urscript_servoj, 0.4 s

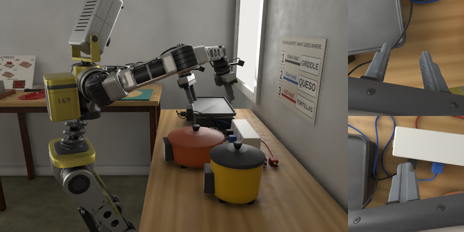R joints 114 30 -113 70 -82 72 -135, 617 -212 212, 36 -4 -93, -12 -99 0, 0. L joints 85 9 -68 77 74 -92 16, 522 -35 174, 20 -22 -95, -74 -67 -1, 44. Torso joints 411. Base. Camera -171 -1207 504, 43 85 -29, 89 -45 -1
servoj([1.9982, 0.5219, -1.9721, 1.2245, -1.4285, 1.2651, -2.3538]) # right
rq_move(255) # right
servoj([1.4757, 0.1585, -1.1934, 1.3402, 1.2961, -1.6091, 0.2779]) # left
rq_move(153) # left
set_torso([0.411])
set_base([0.000, 0.000, 0.0000])

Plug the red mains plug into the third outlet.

servoj([1.9973, 0.5197, -1.9725, 1.2218, -1.4284, 1.2655, -2.3543]) # right
servoj([1.4750, 0.1597, -1.1933, 1.3400, 1.2959, -1.6077, 0.2766]) # left
rq_move(151) # left
set_base([-0.019, 0.002, -0.1920])
